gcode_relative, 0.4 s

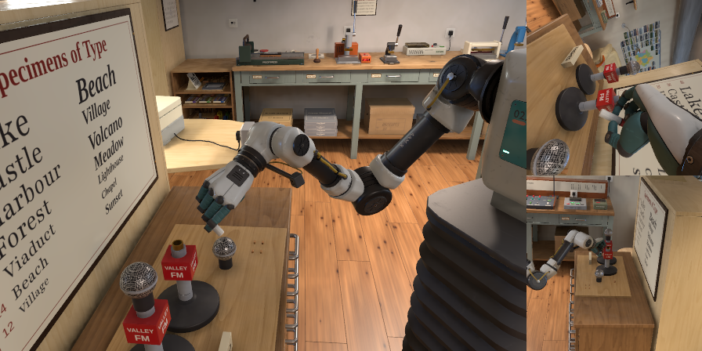R 568 -265 156, 60 -15 -79, 54 80 26, 3, tips 18 34 106, 20 57 108, 6 45 63, -10 43 56, -22 42 50. Base. Camera 717 385 597, -35 -82 -45, -92 40 -3

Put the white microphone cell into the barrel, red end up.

G91 G1 X36.7 Y20.6 Z29.1 A-13.8 B-14.6 C14.3 S0.0
